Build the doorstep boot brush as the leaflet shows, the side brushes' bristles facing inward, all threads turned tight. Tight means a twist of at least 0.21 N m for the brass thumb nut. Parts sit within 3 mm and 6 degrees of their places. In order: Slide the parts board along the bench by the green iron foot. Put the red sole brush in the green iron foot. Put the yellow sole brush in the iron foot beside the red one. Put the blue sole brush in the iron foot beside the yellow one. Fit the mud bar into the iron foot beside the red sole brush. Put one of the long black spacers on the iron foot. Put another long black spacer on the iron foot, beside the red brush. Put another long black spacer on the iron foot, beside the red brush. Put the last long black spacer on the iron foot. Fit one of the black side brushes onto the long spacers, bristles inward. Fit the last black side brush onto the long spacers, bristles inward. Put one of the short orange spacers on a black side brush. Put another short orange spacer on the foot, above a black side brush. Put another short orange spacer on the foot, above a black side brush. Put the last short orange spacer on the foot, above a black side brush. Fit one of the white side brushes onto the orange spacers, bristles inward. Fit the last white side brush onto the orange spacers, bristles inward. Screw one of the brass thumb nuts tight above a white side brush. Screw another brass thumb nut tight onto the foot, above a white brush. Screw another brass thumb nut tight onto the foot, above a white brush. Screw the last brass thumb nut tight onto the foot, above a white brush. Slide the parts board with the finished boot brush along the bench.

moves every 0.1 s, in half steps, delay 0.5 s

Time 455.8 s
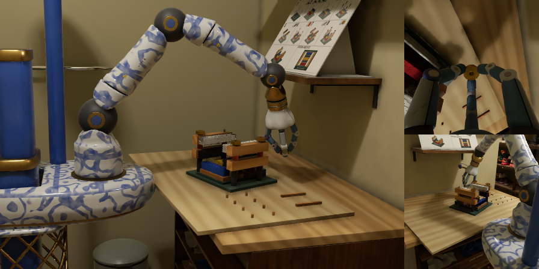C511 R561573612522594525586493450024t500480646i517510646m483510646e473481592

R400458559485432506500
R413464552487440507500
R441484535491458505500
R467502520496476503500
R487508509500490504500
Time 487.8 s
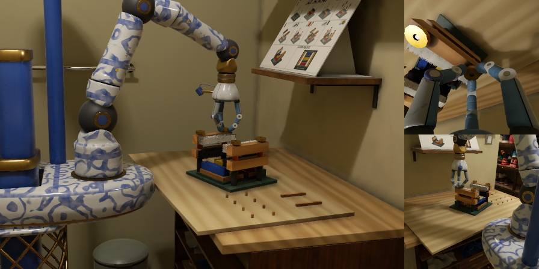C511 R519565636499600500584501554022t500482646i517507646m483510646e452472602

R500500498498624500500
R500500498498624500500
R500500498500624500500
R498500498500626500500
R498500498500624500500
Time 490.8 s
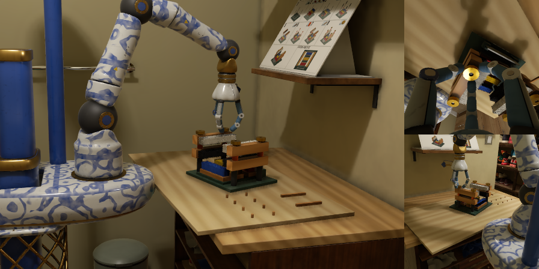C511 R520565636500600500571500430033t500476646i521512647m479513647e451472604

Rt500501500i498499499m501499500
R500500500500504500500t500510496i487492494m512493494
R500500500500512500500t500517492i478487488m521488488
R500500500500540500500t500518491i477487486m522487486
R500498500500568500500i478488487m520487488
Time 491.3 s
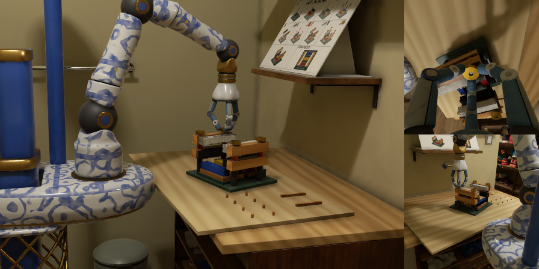C511 R520564636500600500594500467027t500478646i518511646m482511646e451472603

R500498500500582500500
R500500500500584500500
R500500500500572500500m518486488
R500498500500556500500
R500498500500532500500
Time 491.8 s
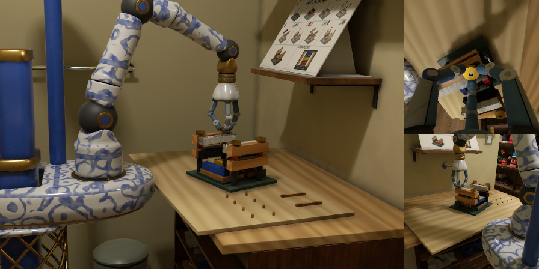C511 R520565636500600500586500449022t500480645i516509645m485511645e451472604

Ri477490487m517484488
hold
Ri476491487m516483489
R500500502500508500500
R500500502500538500500m515482488
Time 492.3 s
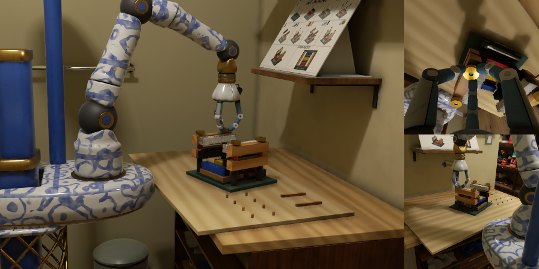C511 R519565636500600500544500410022t500480645i517508645m486511645e450472605

R500500502500568500500
R502500502500586500500
R502500502500584500500i475492487m515481488
R502500502500556500500
Ri474494486m514478488
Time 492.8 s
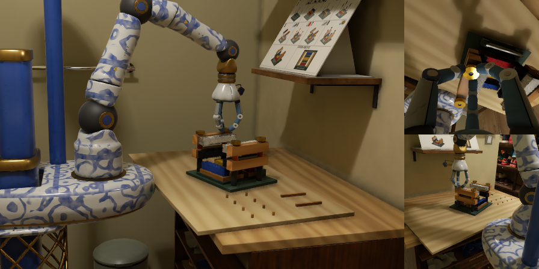C511 R519565636500600500535500406022t500480645i517508645m486511645e450472605

hold
Ri472495486m513477488
Rt500513494i481493490m513485490
R502498500t500504498i492499497m504494497
Rt500499500i500501500m500501500
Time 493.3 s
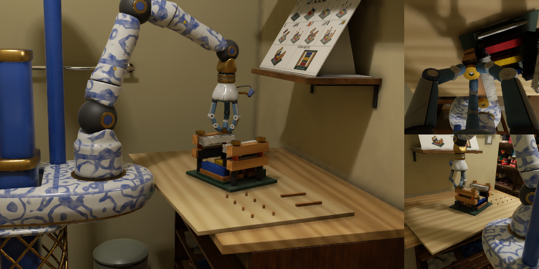C511 R519565636500600500477500403023t500480645i519506646m486513645e449472606

R504498500t500499500i500501500m498500500
R502496500t500498500i501501500m498499500
R500484498t500498500i502501500m498499500
R500468498t500496500i504503500m495500500
R500448500i504505500m493500500
R500438500t500497501i503505501
R500444500m496499501
R500458500i500502501
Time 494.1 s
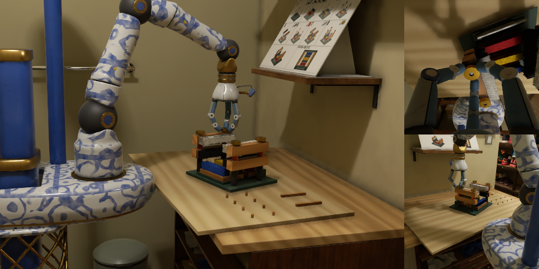C511 R520564636500600500476500403029t500477646i520507646m484515646e449472606

R500478500t500499500
Ri500501500
hold
hold
B496500500
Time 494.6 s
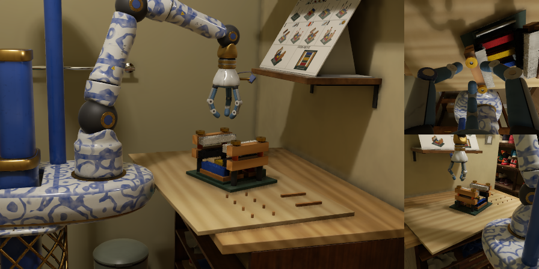C511 R519551636500600500476500403039t500473647i524513647m477514646e446471603

B485500500
B469500500
B455500500
B445500500
B442500500
B444500500
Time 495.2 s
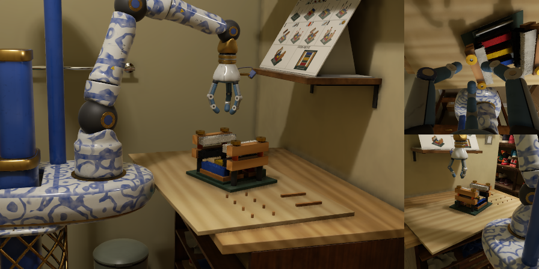C511 R519549636500600500476500403040t500472647i524514647m476514647e446471603

B452500500
B464500500
B479500500
hold
hold
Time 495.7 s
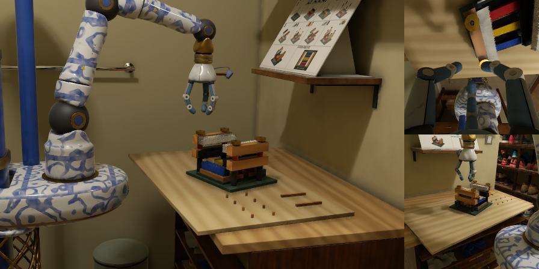C511 R494549629500600500476500403040t500472647i524514647m476514647e418471596

hold
hold
hold
hold
R491514491t500503500i497499500m503498500
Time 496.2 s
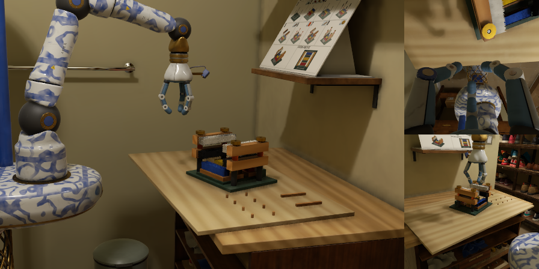C511 R481549626500600500476500403040t500472647i524514647m476514647e408471593

R479532477500498500500t500505500i495497500m504497500
R462554461500496500500t500505500m505497500
R453572452500494500500t500505500i495497500m505497500
R446582445500494500500t500505500i495497500m505497500
R444586443500494500500t500505500i495497500m505497500
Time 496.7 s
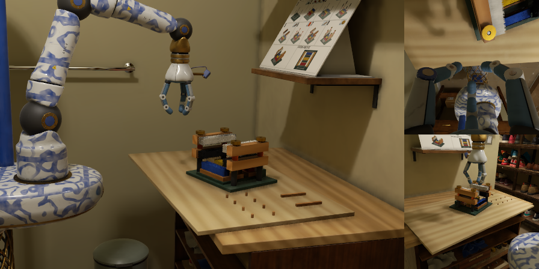C511 R481549626500600500476500403040t500472647i524514647m476514647e408471593

R442586443500494500500t500505500i495497500m505497500
R444584443500494500500t500505500i495497500m505497500
R446582443498494500500t500505500i495497500m505497500
R450578450498496500500t500505500i494497499m505497499
R466564466500496500500t500505500i494497499m505497499
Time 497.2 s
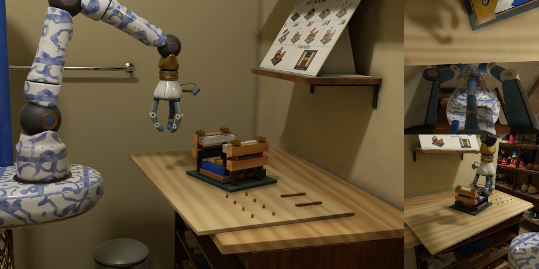C511 R471567615500600500480500402023t500480647i517510647m483510647e402468586

R482546482t500505500i495497500m505497500
R493526493t500505500i496498500
Rt500505500i496498500m504498500
Rt500503499i495497498m504498498
Rt500505497i493496496m507496496
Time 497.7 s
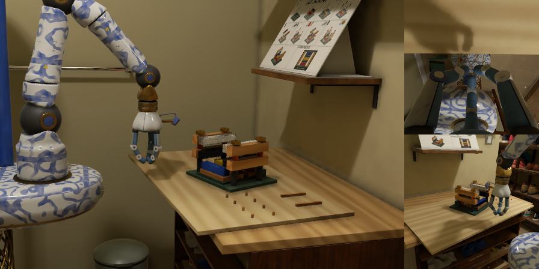C511 R457588601500600500485500401007t500488647i510505647m490506647e402468585

Rt500505497i493496496
hold
R500510500t500505498
R500530500
R506540503
R513532506
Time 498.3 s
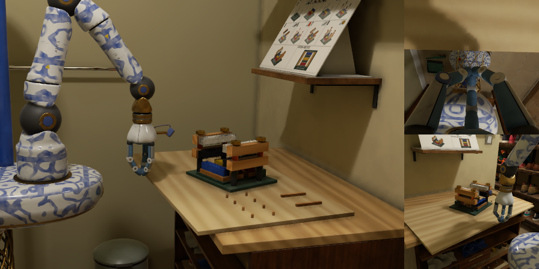C511 R456593599500600500485500401000t500492647i506504647m494504647e404469586

R521518509
R529506512
R535500512t500504498
R535500512
R541500515t500507496i491493494m510494494
R554498519t500513493i482487487m520488487
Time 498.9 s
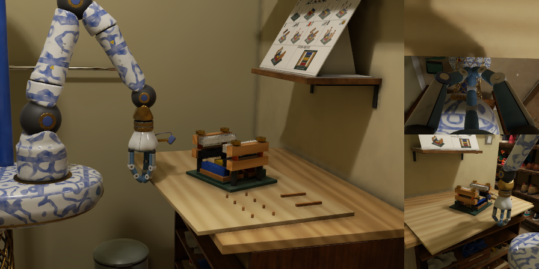C511 R457600600500600500485500401000t500493647i506504647m494504647e410471590

R564498520t500517489i476482480m527483479
R568498520
R550498516
R546498516
R550498518
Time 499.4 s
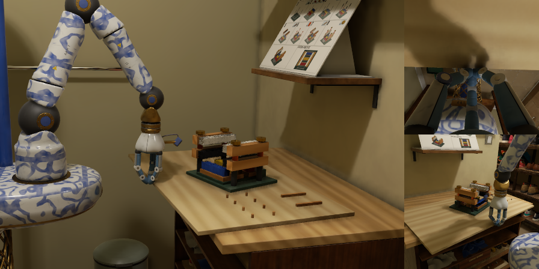C511 R462601602497600499486499401000t500497645i504507647m493505648e416474594

R554498519
R552498518
R558496519
R550498516
R529498508
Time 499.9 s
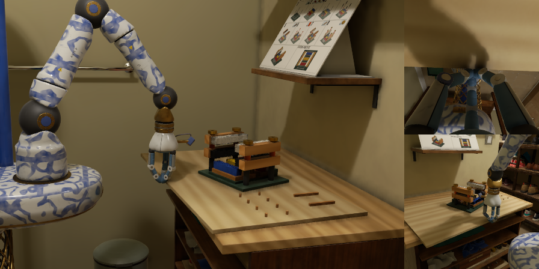C511 R473601606498600500486499401000t500497645i503507647m493505647e422477598

R510494501
R497492496
R489470493t500512492i480485484m523486483
R485438492t500496498i497495494m506497493
R485404494t500479500i517507499m485509498
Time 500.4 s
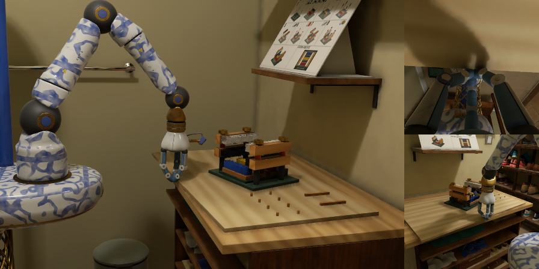C511 R480601609498600500486499401000t500497645i503507647m493505648e426480600

R485382494t500475501i524512500m478514500
R486374486t500478502
R489380475m488507501
R500402450
R514432417
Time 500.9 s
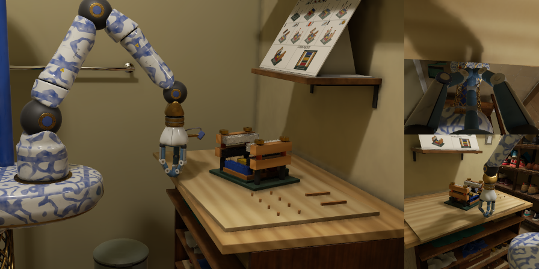C511 R479594608500600500485500401000t500494646i504505646m493503647e420476597

R525454390
R531468379
R529474391
R522482416
R512490449
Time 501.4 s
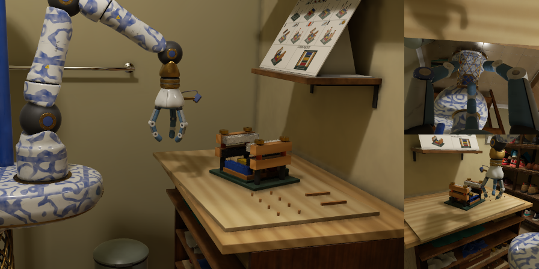C511 R477563600501600501485501401050t500467647i528516646m472516646e402468583

R505496478
hold
hold
hold
hold
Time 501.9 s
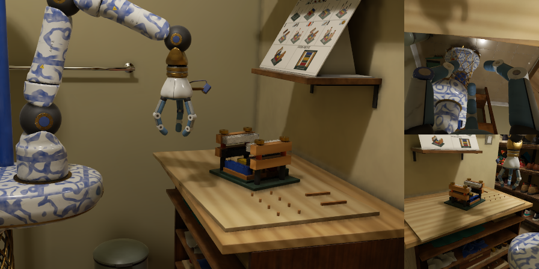C511 R483556574500600501485501401050t500467647i528517647m472516646e406469580

hold
hold
hold
hold
hold
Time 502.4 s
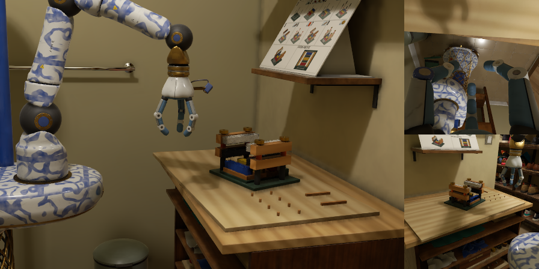C511 R483556573500600500486500401050t500467647i528517647m472516646e406469580

hold
hold
hold
hold
hold
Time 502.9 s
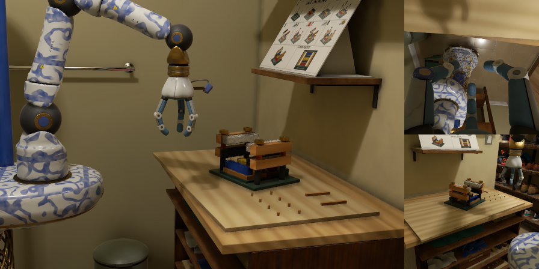C511 R483556573500600500485500401050t500467647i528517647m472516646e406469580

done
